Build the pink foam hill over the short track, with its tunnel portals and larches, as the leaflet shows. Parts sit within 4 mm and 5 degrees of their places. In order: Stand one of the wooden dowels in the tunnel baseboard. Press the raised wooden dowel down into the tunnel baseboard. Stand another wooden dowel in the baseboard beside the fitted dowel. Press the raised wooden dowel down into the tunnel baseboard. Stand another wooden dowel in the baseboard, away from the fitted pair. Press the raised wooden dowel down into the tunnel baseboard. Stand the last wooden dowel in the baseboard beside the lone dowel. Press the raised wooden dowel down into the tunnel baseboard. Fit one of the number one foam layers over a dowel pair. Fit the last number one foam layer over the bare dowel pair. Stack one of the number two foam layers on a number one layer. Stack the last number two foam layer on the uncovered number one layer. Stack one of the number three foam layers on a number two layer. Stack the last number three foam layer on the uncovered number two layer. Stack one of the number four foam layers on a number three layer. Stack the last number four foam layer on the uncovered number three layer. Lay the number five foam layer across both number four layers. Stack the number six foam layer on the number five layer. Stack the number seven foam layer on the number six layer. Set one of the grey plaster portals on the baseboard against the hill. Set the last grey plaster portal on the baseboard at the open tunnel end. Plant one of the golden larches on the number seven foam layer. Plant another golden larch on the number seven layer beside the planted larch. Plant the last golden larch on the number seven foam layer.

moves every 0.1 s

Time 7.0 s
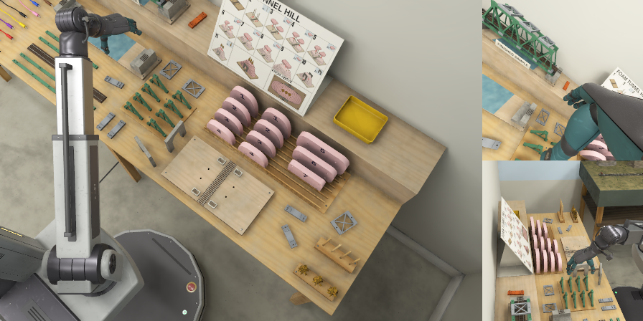C569 R399778459501600500565500576093t515490622i521603619m504605623r487605619l472601598e385737413

R501500500
R501498500
R502492500e499493501
R502485500e500485500
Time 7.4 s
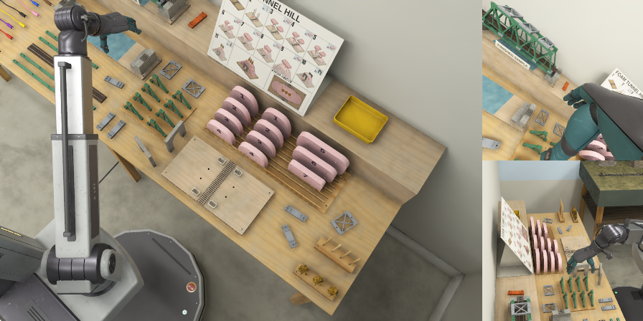C569 R399776459501600500565500576093t515490622i521603619m504605623r487605619l472601598e385736413

R502479500e500480501
R501475500e500475501
R501475500e500475500
R501479500e499479501
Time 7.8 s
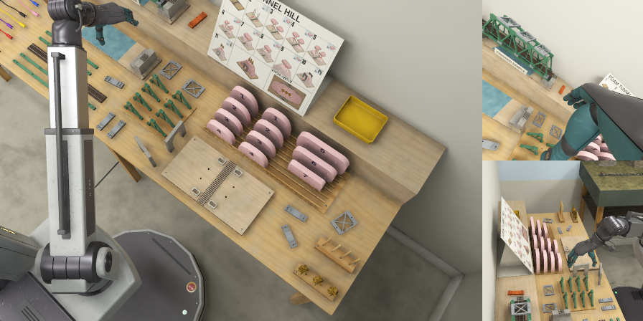C569 R399765459501600500565500576093t515490622i521603619m504605623r487605619l472601598e385726413

R502480500e499480501
R502478500e500478500
R502480500e499480501
R501480500e499480501
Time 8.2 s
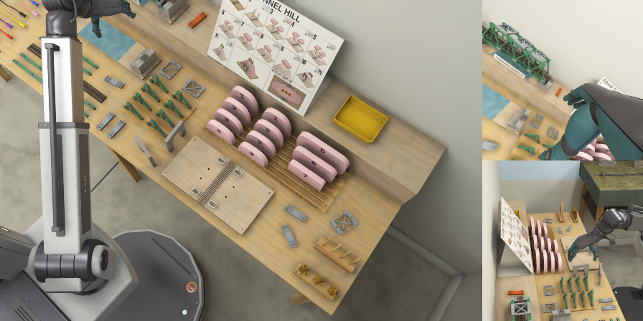C569 R399757459501600500565500576093t515490622i521603619m504605623r487605619l472601598e385717413

R501478500e499479501
R502479500e500479500
R502482499e500482500
R502484500e499483500
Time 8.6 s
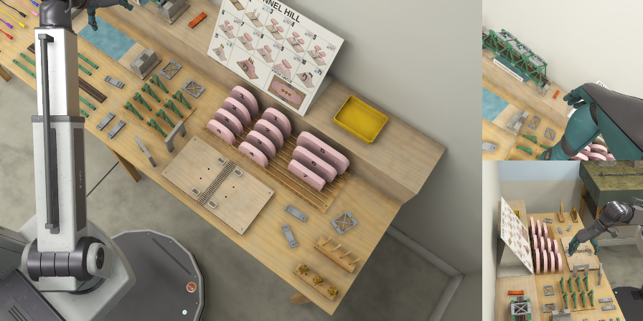C569 R399748459501600500565500576093t515490622i521603619m504605623r487605619l472601598e385708413

R501487500e500486500
hold
hold
hold
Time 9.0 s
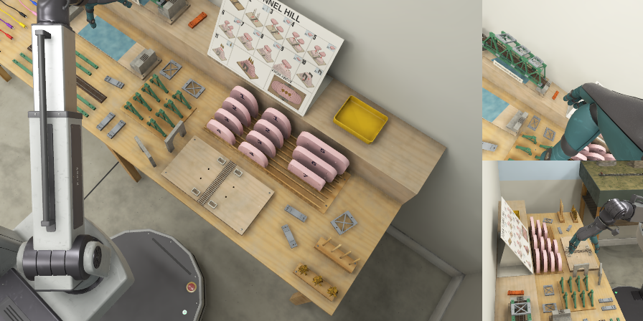C569 R399746459501600500565500576093t515490622i521603619m504605623r487605619l472601598e385705413

hold
hold
R502499500
B495496500
B487488500
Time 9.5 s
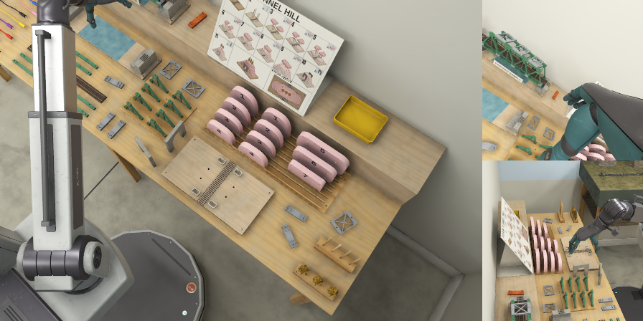C569 R399746458501600499565500576093t515490622i521603619m504605623r487605619l472601598e385705412

B476478500
B468470501
B461465501
B458462501
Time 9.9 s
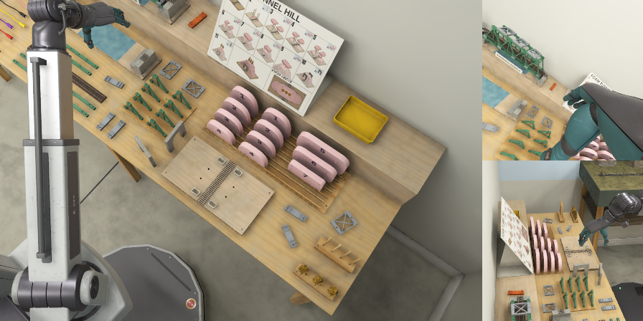C569 R400746438501600500565500576093t515490622i521603619m504605623r487605619l472601598e386705394

B456461501
B459462501
B463466501
B469472501
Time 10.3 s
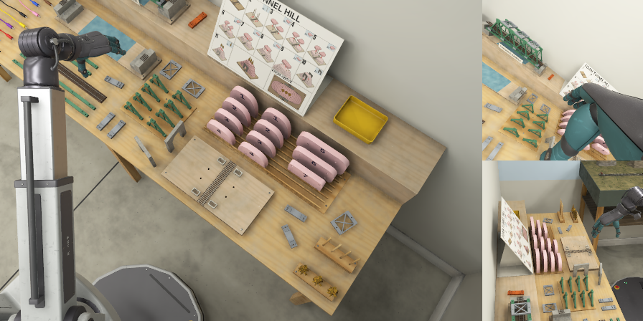C569 R399745414501600500565500576093t515490622i521603619m504605623r487605619l472601598e386705371

B478480501
B489489500
hold
hold
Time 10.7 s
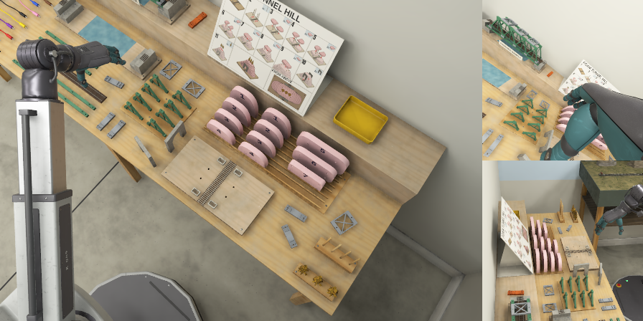C569 R400746409501600500565500576093t515490622i521603619m504605623r487605619l472601598e386705363

hold
hold
hold
hold
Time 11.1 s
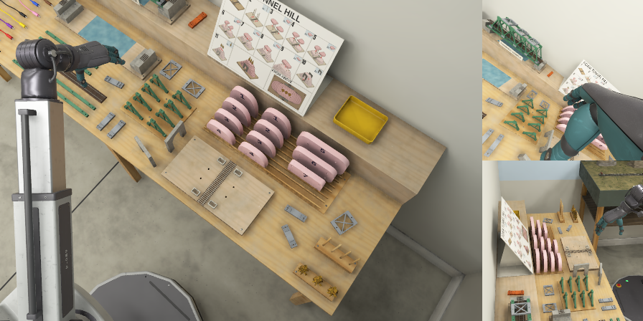C569 R400746409501600500565500576093t515490622i521603619m504605623r487605619l472601598e386705363

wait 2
Rr500498501
Ri501500500m501500500r500479503l500492504
Ri502500500m502500500r500454495l502470507
Rr503436471l507443493
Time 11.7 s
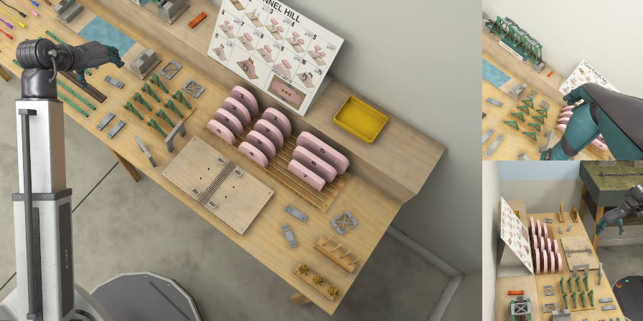C569 R400746409501600500565500576093t515490622i522603619m505605623r487584623l472591603e386705363

Rr504450461l510442472
Ri501500500
Rr501492485l505486477
Rr500498496
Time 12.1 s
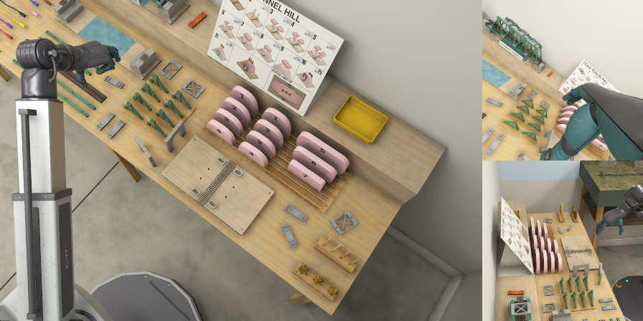C569 R400746409501600500565500576093t515490622i524603619m506605623r491534585l481534576e386705363

R504501498500500499500t500502500i500499501m500498500r500497493l501499495
R513504493499502497500t500506500i500495502m500494500
R524509486499504493500t500509500i500492502m500491500
R537516478498507489500t500510500i500490503m500490500
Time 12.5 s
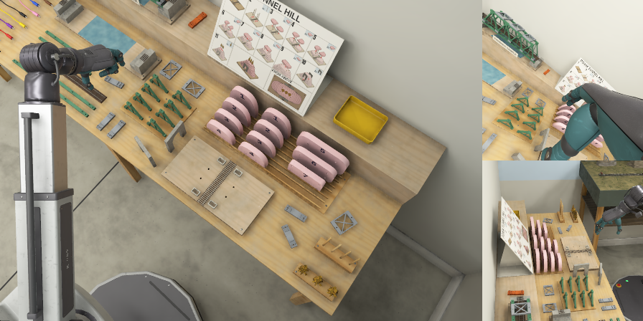C569 R405748406506600499567497574089t515496622i524599621m506600623r491531579l482533571e387707360

R547522471497509486500t500511500i500491502m500489500
R552525469496509484500t500511500i500493502m500489500
R553525468495508483500t500511500i500492501m500489500
R553526468494508483500t500509500i500491500m501489500
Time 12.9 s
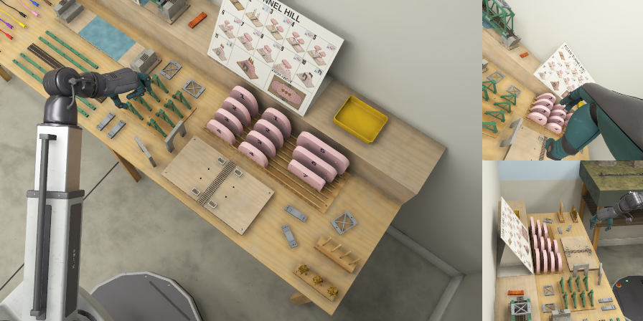C569 R426757393527596492574485566064t515509622i524588623m506586623r491531579l482533571e394720352

R554526468493508483500t500506500i500489500m501489500
R555526468492507484500t500505500i500489500m500489500
R554526469492506484500t500505500i500489500m500489500
R555526468491505484500t500506500i500489500m500489500
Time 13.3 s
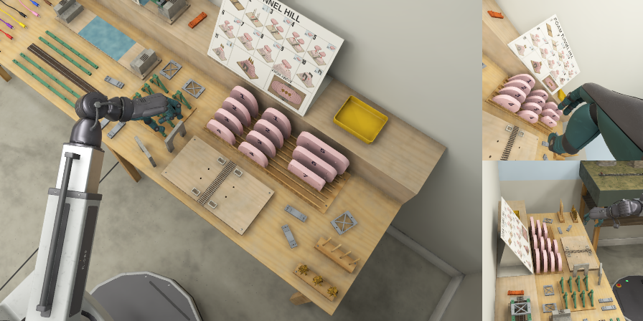C569 R446767381545587481575475561045t515515622i524576623m506574623r491531579l482533571e404736346

R555526468490504485500t500507500i500494500m500494500
R555527468489504486500t500507500i500494500m500496500
R555528468488503486500t500508500
R555527468487502486500t500505500
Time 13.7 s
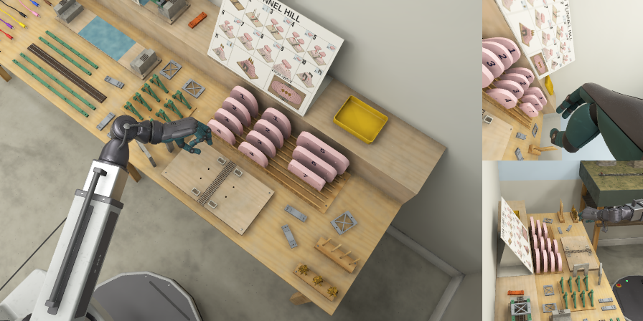C569 R473779365562570464572467561027t515524622i524566623m506566623r491531579l482533571e417752339

R555527468487502487500t500505500
R555527468486502489500t500503499i500498500m500498499
R556528468485501490500t500509497i499495499m500495498r500499496l501499498
R556528468485500490500t499502500i500500499m500501500r500500499l501500500
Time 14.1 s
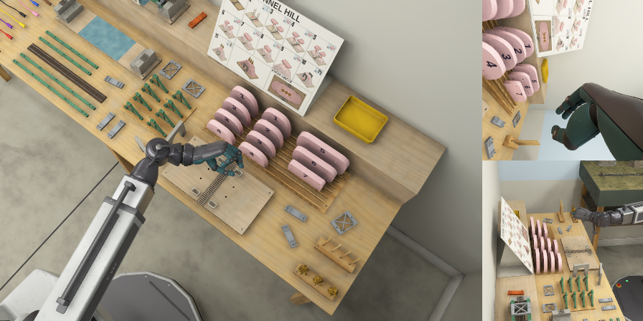C569 R496789351572549451568468566018t516530621i524564623m506563622r491531578l482532570e433768333

R556528467485500491500i500501500m500502501l500500501
R555527467484500492500m500503501
R556527467483499493500t500499500
R556528468483498495500
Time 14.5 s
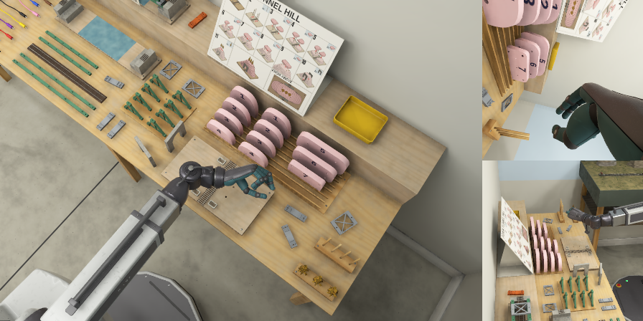C569 R520800337577527442564476573020t515530622i524565623m506565623r491531579l482532570e451784324

R555528467483498496500
R555527467483498496500
R555527467483498497500
R552526469485498498500
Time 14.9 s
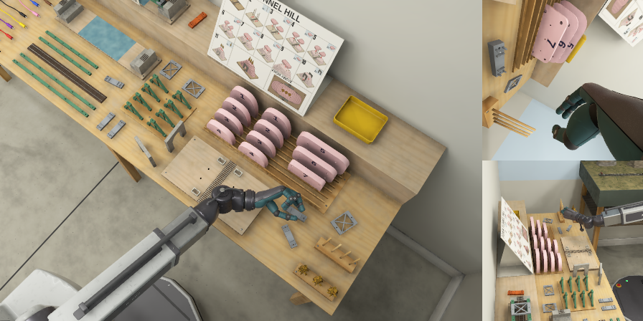C569 R543810323579508439561492579020t515530622i524565623m506565623r491531579l482532570e470797314

R546524471489499499500
R535519477494499500500
R523514484
R511507492
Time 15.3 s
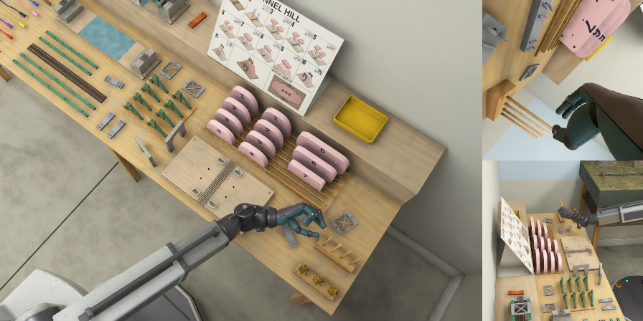C569 R557818314580500440560500580020t515530622i524565623m506565623r491531579l482532570e483805307

R504503498500500500500
hold
hold
hold
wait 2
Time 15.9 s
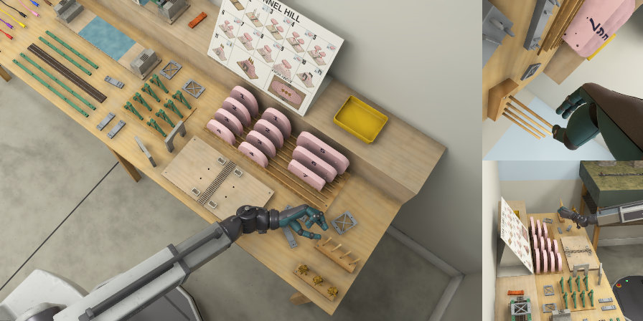C569 R558819313580500440560500580020t515530622i524565623m506565623r491531579l482532570e484806306

R506501493499500500500
R511501487498500500500
R513501486
R512501489
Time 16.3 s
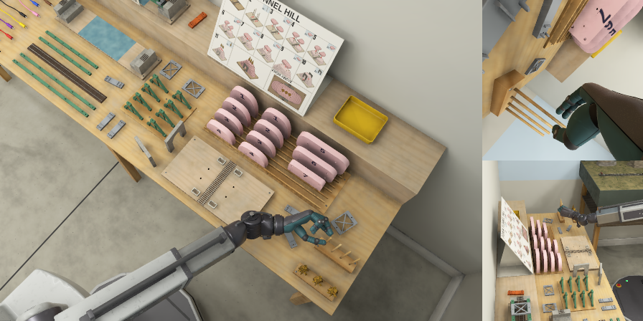C569 R563819308580499440560501580020t515530622i524565623m506565623r491531579l482532570e487806303

R508501494
hold
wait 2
Rt501510499i498495499m498496500
hold
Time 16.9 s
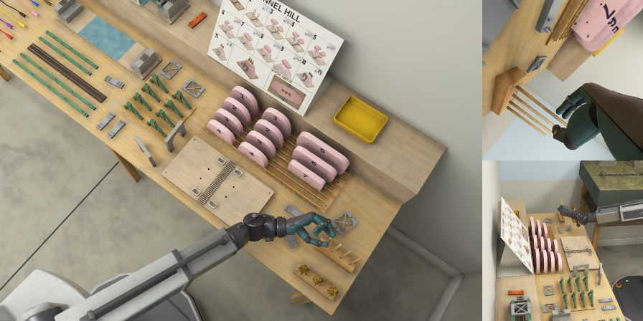C569 R564819307580499440560501580017t515532622i523564623m506565623r491531579l482532570e489807302

Rt502511499i498495499m498496500
Rt501507499i499495499m499495499
Rt501504500i500496499m500495499
Rt501505499i500496499m500495499
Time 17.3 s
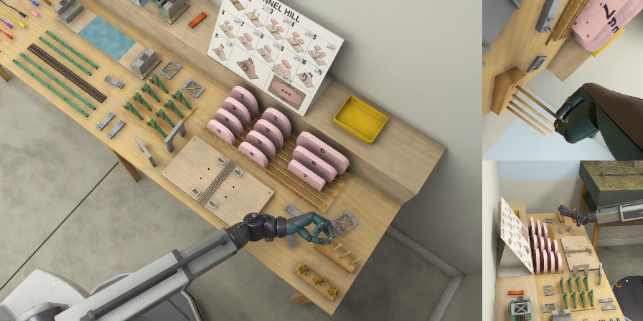C569 R564819307580499440560501580003t516541621i521559622m504559623r491531579l482532570e489807302

Rt501508498i500496499m500495499
Rt501511496
Rt501513495m500495499
Rt501515494
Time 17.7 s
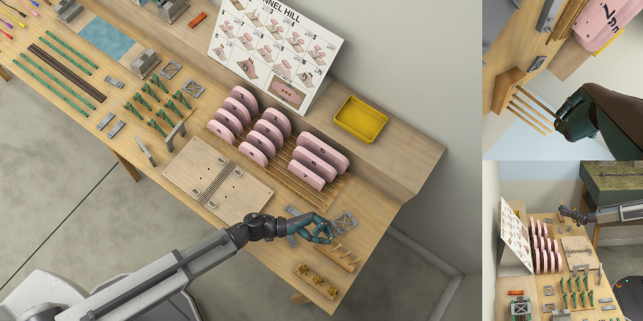C569 R564819307580499440560501580002t516542622i522559622m504559623r491531579l482532570e489807302

Rt501515493i499496499m500494498
hold
hold
R500498500
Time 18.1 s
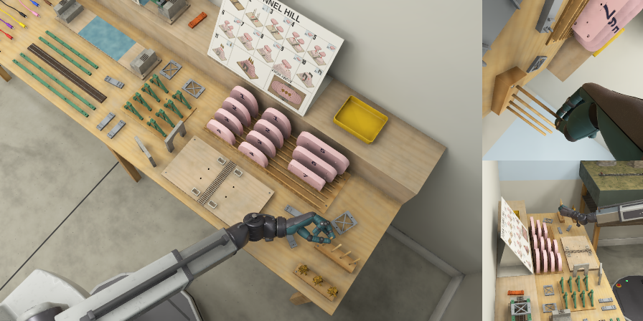C569 R564819307580499440560501580001t516544621i521560622m503560624r491531579l482532570e489807302

R500496499
R500493499
R500491500
hold
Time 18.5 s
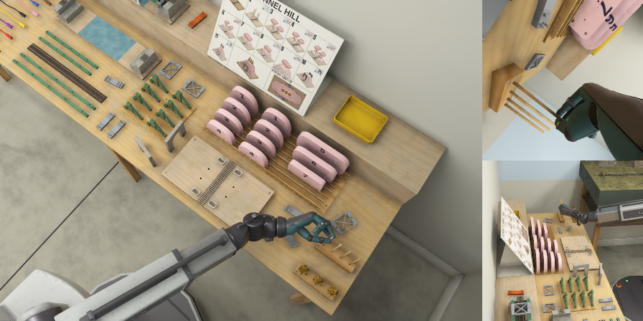C569 R564817307580499440560501580001t516544621i521560622m503560624r491531579l482532570e488804301

hold
R501500500
hold
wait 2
R500488501
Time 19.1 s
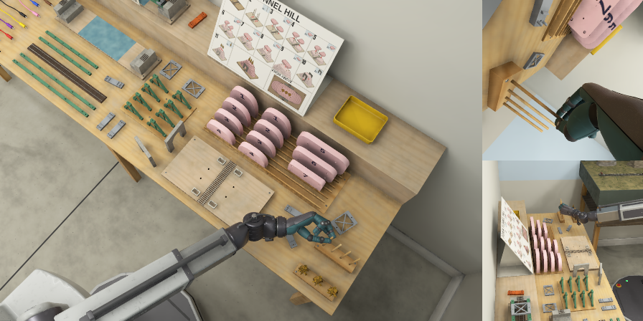C569 R564816307580499440560501580001t516544621i521560622m503560624r491531579l482532570e488804301

R499477502
R491473507500501501500
R481476514t498500500
R465486525499502500500t498499500
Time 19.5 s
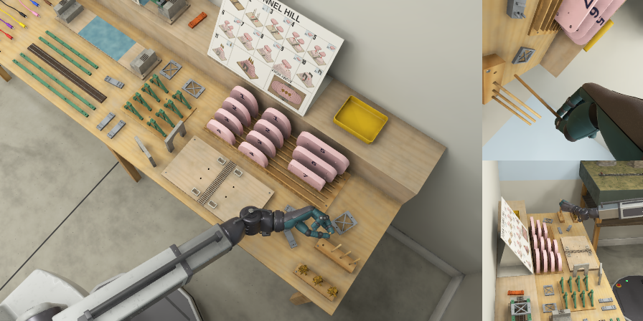C569 R559806310580500440560502580001t516544621i521561622m503558624r491531579l482532570e484795304

R453496533499504500500t497499499
R448502537499504501500t498503498
R447504538499504501500t499508496i500496499
R447504538499504501500t500512495i500496499m500496499
